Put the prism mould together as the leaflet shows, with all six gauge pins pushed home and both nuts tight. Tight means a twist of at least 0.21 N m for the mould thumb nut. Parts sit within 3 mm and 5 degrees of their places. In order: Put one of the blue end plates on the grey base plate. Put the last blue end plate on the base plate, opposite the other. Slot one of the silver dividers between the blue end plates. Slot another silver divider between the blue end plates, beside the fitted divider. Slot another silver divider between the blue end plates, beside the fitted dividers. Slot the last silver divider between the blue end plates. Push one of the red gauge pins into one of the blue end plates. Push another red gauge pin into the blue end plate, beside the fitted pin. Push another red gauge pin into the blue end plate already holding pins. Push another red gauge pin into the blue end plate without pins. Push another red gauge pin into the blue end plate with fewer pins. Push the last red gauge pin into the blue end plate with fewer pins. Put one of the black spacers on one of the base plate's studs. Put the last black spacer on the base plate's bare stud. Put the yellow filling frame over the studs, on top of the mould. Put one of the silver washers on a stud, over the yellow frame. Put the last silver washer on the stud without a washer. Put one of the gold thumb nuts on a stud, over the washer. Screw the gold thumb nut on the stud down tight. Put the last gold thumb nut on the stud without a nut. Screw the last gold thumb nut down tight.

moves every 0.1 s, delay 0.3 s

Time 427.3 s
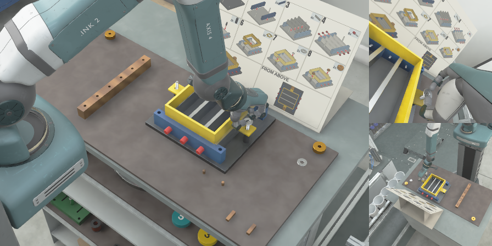C548 R535751471506600498583496555008t518530607i518562609m506544565e488615441

hold
R500501500
R499502500
hold
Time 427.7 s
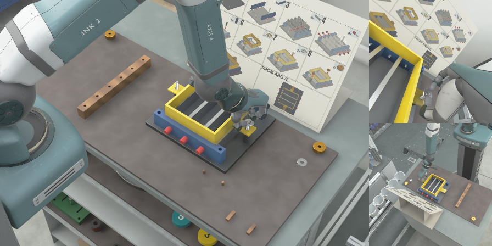C548 R536751471506600497583496555008t518530607i518562609m506544565e488615441

hold
hold
R500504499
R500508500
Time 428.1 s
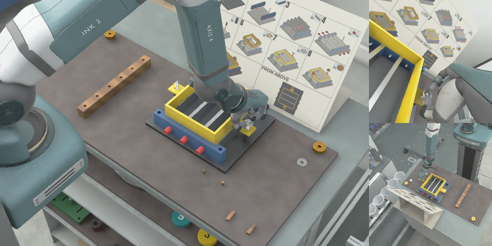C548 R535752471506600498583496555008t518530607i518562609m506544565e488616441

R500510500
R500508500
R500505500
hold
R500500500
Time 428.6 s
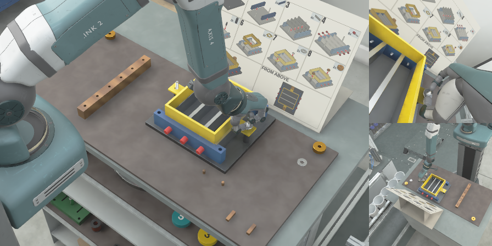C548 R535755471506600497583496555008t518530607i518562609m506544565e490618442

hold
Rt500502499i500496498
Rt500501499i500499499
Rt500499500i500501500
Rt500496500i500503500
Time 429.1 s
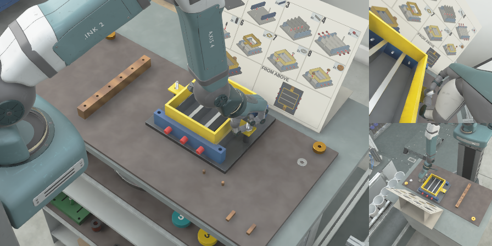C548 R535756471506600498583496555008t518530607i518562609m506544565e490619442

Rt500494500i500506500
Rt499493500i499509500m500500504
Rm500500506
Ri499503499m500500506
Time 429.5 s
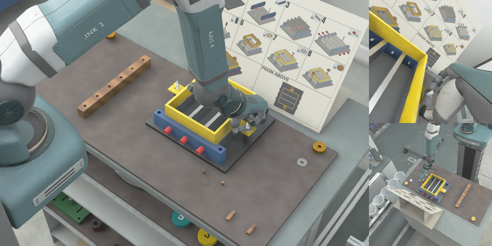C548 R535756471506600498583496555009t518530607i518563608m506544565e490619442

Rm500500505
hold
R501497499m500500502
R503485499500501500500
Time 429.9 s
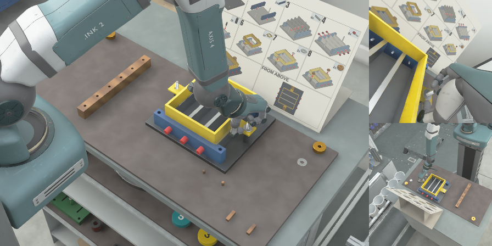C548 R535756471506600498583496555021t517522607i517572608m506544570e490619442

R508474497501503501500
R524485489503509502500
R541505481505515504500
R549520478506518505500
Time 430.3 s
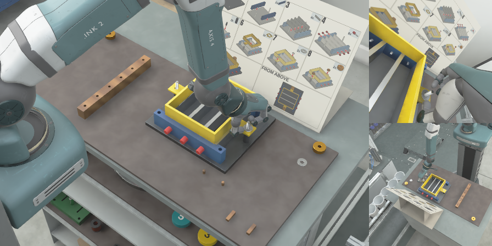C548 R536753471506600498584496555021t517522607i517571607m506544574e489617441

R547523479506517504500
R539521481505514503500
R533518483504512502500
R527515486503509501500
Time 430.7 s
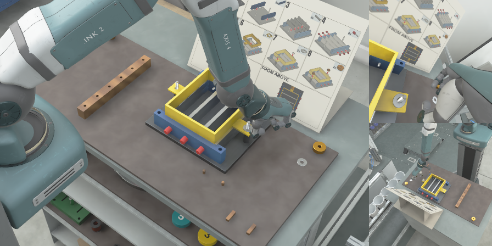C548 R550753465501600503593498537021t517522607i517571607m506544574e494619436

R520511490503507501500
R511506494
hold
hold
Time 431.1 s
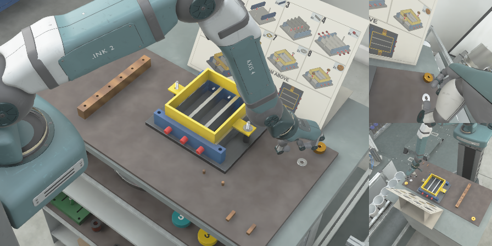C548 R564761458498600509598500520021t517522607i517571607m506544574e500630431

hold
R501509499
R501518499
R500519500500500500500
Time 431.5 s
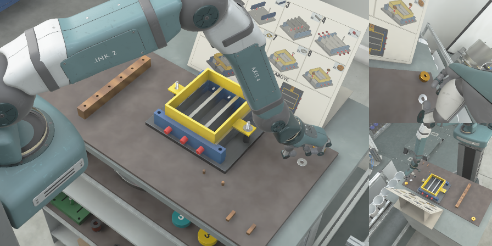C548 R567763457498599511599500517021t517522607i517571607m506544574e501633430

R500515500
R500508500
hold
hold
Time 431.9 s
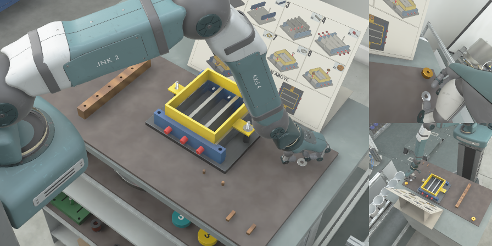C548 R567768457498599511599500517021t517522607i517571607m506544574e503638430

Rt501506499i501495500
hold
Ri500495500
Rt500502500i500495500
Ri501495500
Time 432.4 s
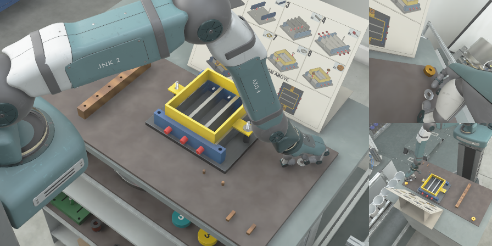C548 R567770457498599511599500517019t517523607i517570607m506544574e503640431

Rt500501500i501495500
Rt500503500i500495500
Rt500504500i500495500
Rt500504500i500495500
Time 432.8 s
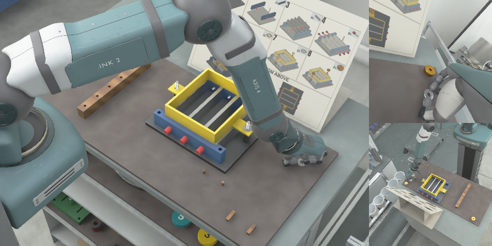C548 R567770457498599511599500517011t517528606i518564608m506544574e503639431

Rt500499500i500495500
Ri500495500
Ri500495500
Rt500501500i500500499
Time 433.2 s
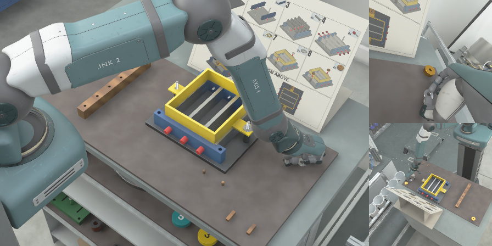C548 R567770457498599511599500517005t517531607i518558608m506544574e503639431

Rt501505499i501498499m500500499
Ri501498498m500500497
Rt500504499
Rt500504501i500499501m500500502
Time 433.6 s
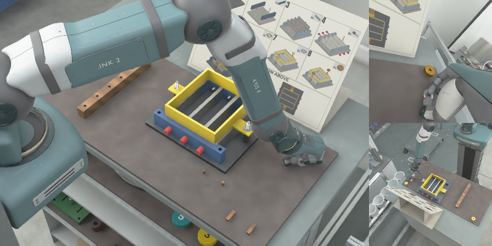C548 R567770457498599511599500517004t517530606i519553608m506543574e503639431

Rt499504501
Rt500504500
R500501500t500504500
Rt500505500
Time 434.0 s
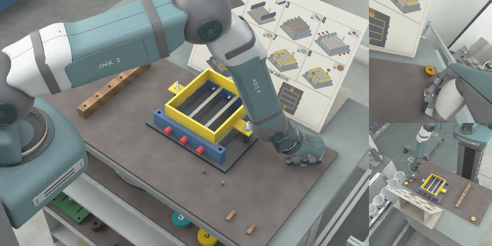C548 R567770457498599511599500517000t518535606i520551606m506543572e503639431

hold
Rt500500499i500498499
Rt500502498i500495498m500500498
Rm500500497
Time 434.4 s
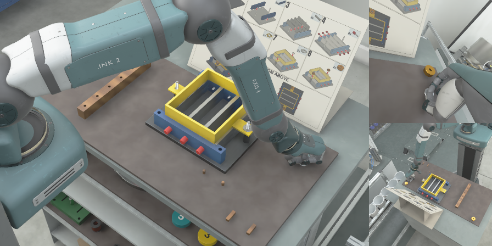C548 R567770457498599511599500517000t518540606i520552608m506544574e503639431

R500499500t500502499i500498499m500500497
R500493500m500500497
R500487500m500500497
R500483500t501502499m500500497
R500483500i501497499
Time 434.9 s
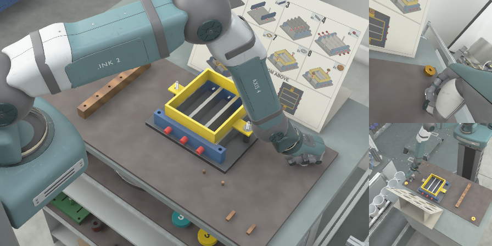C548 R567770457498599511599500517000t517540606i519551608m506544572e503639431

R500489500t501503499m500500498
R500496500i501497498m500500498
Rt500504498i500497498m500501498
Rt500502499i500498499
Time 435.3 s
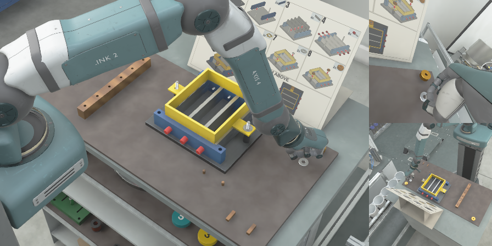C548 R567764457498599511599500517000t518540606i519551608m507544568e502634430

Ri500499499
Rt500497500i499504500m500500502
Rt500489501i498514501m500498504
Rt499486499i497519500m500500503
Rt499488501i498516500m500498504
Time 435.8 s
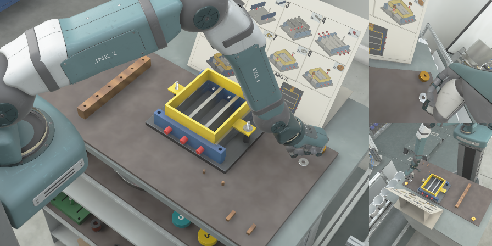C548 R567763457498599511599500517000t517540606i520551608m507545566e501633430

Rt500491501i499508499m500500505
Rt500496500
hold
hold
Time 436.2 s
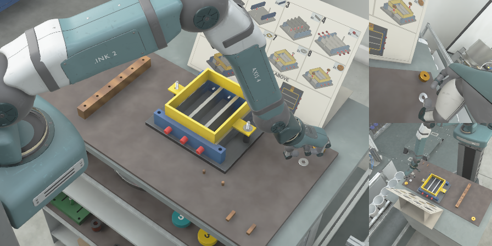C548 R567763457498599511599500517016t517525607i517570608m507543571e501633430

hold
R502509501
R503517501
R502519501
R501514500
